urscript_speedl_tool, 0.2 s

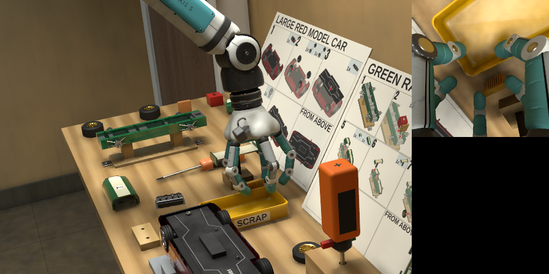R 42 588 1180, 8 98 -19, -38 21 90, 66, tips 0 -40 146, 38 -12 146, 25 33 146, -25 33 146, -39 -12 146. Base. Camera 628, -4 38 92, 99 11 0

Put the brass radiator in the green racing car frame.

speedl(in_tool([0.004, -0.022, -0.107, 0.00, 0.00, 0.00]), a=5)
rq_move(150)
set_thumb([0.000, 0.000, 0.000])
set_index([0.000, 0.000, 0.000])
set_middle([-0.005, 0.005, 0.000])
set_ring([0.005, 0.005, 0.000])
set_little([0.000, 0.000, 0.000])
set_base([0.000, 0.000, 0.00])
